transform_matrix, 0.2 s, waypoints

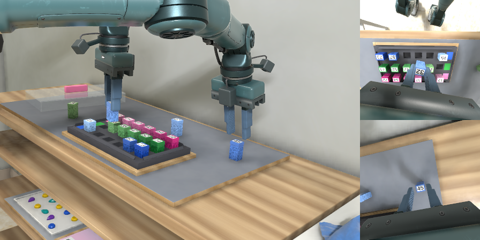R 633 -111 80, 20 5 -98, 27 -96 0, 33. L 398 59 117, 0 0 -100, -4 100 0, 24. Base. Camera 83 -792 358, 48 83 -29, 87 -49 6
right matrix: 0.942 0.274 0.195 0.633 0.269 -0.962 0.053 -0.111 0.202 0.003 -0.979 0.080; gripper: 0.033
left matrix: -0.999 -0.042 0.001 0.398 -0.042 0.999 0.005 0.059 -0.001 0.005 -1.000 0.117; gripper: 0.024
base: 0.000 0.000 0.000

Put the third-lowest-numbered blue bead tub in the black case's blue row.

right matrix: 0.941 0.278 0.193 0.633 0.273 -0.961 0.054 -0.111 0.200 0.002 -0.980 0.080
left matrix: -0.971 -0.239 -0.002 0.387 -0.239 0.971 -0.004 0.052 0.003 -0.004 -1.000 0.093; gripper: 0.014
